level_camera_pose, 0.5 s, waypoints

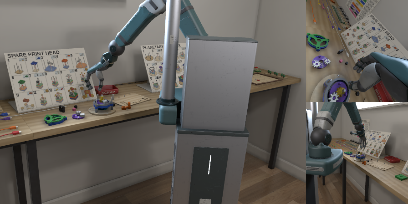R -268 441 1446, 0 100 0, -92 0 39, 37, tips 15 21 124, 23 73 125, 6 73 125. Base. Camera 558, 1 33 94, 100 -4 0
R433610612500600500408500539037t500500500i500500500m500500500 B500500500

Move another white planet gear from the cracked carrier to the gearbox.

R418618593500600500403500524029t500508499i500496499m500495499
